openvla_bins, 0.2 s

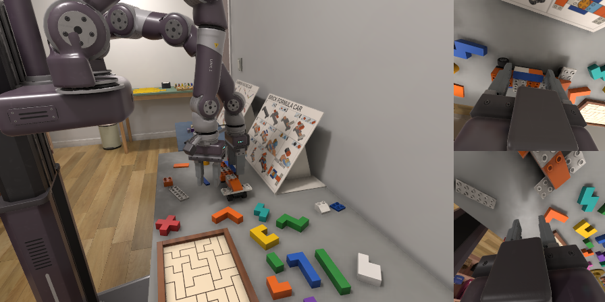R -53 88 742, 2 93 36, 97 7 -22, 38. L 32 54 891, 3 93 36, 31 34 -89, 71. Base. Camera 447, -3 -93 -37

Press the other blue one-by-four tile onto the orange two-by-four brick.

128 128 128 128 128 128 104 124 118 129 128 129 128 192 128 128 128
